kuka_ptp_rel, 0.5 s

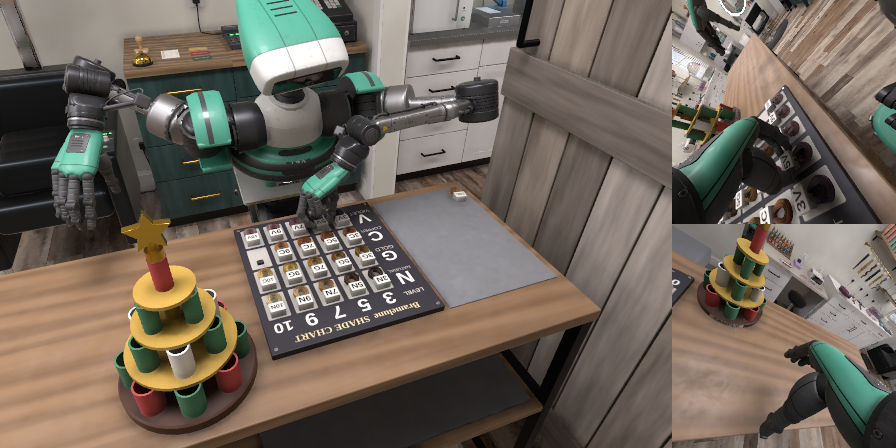R joints 79 131 -32 129 107 -72 35, 367 -436 1024, 1 -1 -100, 92 -38 1, 96, tips 15 -12 123, 21 106 124, 4 106 125, -13 107 122, -28 104 102. L joints 127 47 -94 131 102 -51 -8, 387 -17 895, 17 -1 -98, 1 100 -1, 23, tips 15 -27 124, 24 -65 126, 6 -65 125, -10 -43 56, -22 -41 51. Torso joints 115. Base. Camera 1183 -271 1503, -75 28 -60, 35 94 0

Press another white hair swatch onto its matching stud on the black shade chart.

R: PTP_REL {A1 0.07, A2 0.04, A3 -0.05, A4 0.01, A5 0.03, A6 0.00, A7 -0.05}
L: PTP_REL {A1 0.81, A2 -0.50, A3 0.92, A4 -0.59, A5 1.23, A6 -1.28, A7 -0.02}
L: GRIP(33.0)
L: SET_thumb({thumb_x -1.6, thumb_y 20.8, thumb_z 4.1})
L: SET_index({index_x 0.9, index_y -14.3, index_z 2.2})
L: SET_middle({middle_x 0.3, middle_y -12.6, middle_z 2.8})
L: SET_ring({ring_x 0.1, ring_y 1.2, ring_z 2.1})
